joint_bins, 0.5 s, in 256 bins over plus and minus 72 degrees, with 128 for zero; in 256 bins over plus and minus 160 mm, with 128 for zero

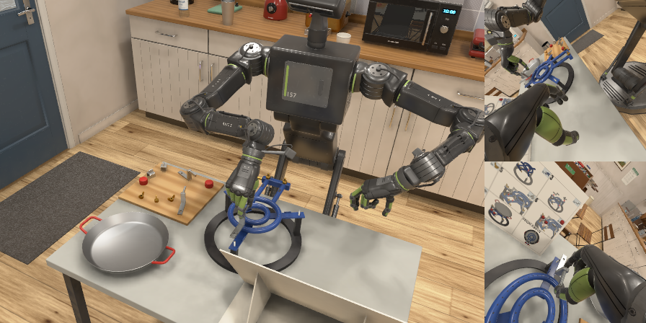R joints 69 18 -70 92 35 -90 67, 560 -32 175, 0 -1 -100, 100 -6 1, 25, tips 15 19 124, 14 74 125, 6 45 63, -10 42 56, -22 42 51. L joints 64 72 -68 100 117 -75 -68, 396 300 165, -5 -1 -100, -1 100 -1, 66, tips 15 -6 124, 23 -87 125, 6 -87 125, -10 -40 66, -22 -39 60. Torso joints 416. Base. Camera 1446 280 967, -78 -29 -56, -37 93 3

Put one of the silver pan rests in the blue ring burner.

127 128 128 128 127 129 128 26 128 128 128 128 128 128 128 128 128 128 128 128 128 128 128 128 128 128 128 128 128 128 176 128 128 128 128 128 128 128 128 128 128 128 128 128 128 128 128 128 128 128
